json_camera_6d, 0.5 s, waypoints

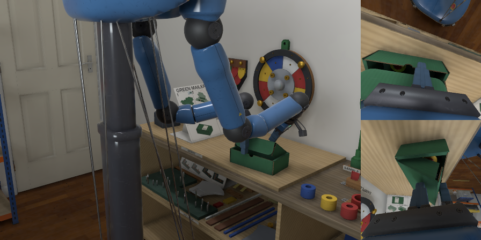R 391 80 1590, -27 68 68, -68 37 -64, 0. L 276 133 1622, 6 94 34, -73 -19 65, 0. Base. Camera 685, 0 -96 -29
{"right": {"position": [0.391, 0.080, 1.590], "rotation": [0.684, 0.637, -0.355, -0.676, 0.370, -0.637], "gripper": 0.000}, "left": {"position": [0.276, 0.133, 1.622], "rotation": [-0.679, 0.285, -0.676, -0.732, -0.191, 0.655], "gripper": 0.000}, "base": [0.000, 0.000, 0.000]}

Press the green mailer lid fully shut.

{"right": {"position": [0.380, 0.126, 1.593], "rotation": [0.686, 0.642, -0.343, -0.670, 0.374, -0.641], "gripper": 0.000}, "left": {"position": [0.257, 0.120, 1.594], "rotation": [-0.675, 0.338, -0.657, -0.732, -0.187, 0.655], "gripper": 0.000}, "base": [0.000, 0.000, 0.000]}
